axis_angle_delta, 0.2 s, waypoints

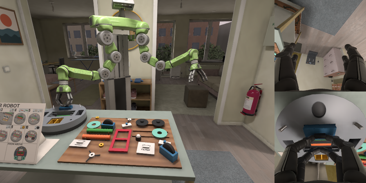R 116 -566 107, 25 -17 -95, 51 86 -2, 26, tips 18 -21 147, 18 21 146, -18 6 142, -18 -6 142. L 549 456 221, 41 -14 -90, 32 95 0, 126, tips 18 74 147, 18 -74 147, -18 -74 147, -18 74 147. Base. Camera 1175 -658 506, -77 55 -31, 59 81 -1

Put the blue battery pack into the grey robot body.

right position: 0.0 0.0 -0.3; rotation: 0.98 0.07 -0.19 0.1; gripper: 1.1; thumb: 0.0 1.5 -0.6; index: 0.0 -2.4 -0.9; middle: 0.0 -0.6 -0.3; ring: 0.0 0.7 -0.3
left position: 0.0 -0.1 0.0; rotation: -0.71 0.68 0.20 0.2
base: 0.0 0.0 0.0
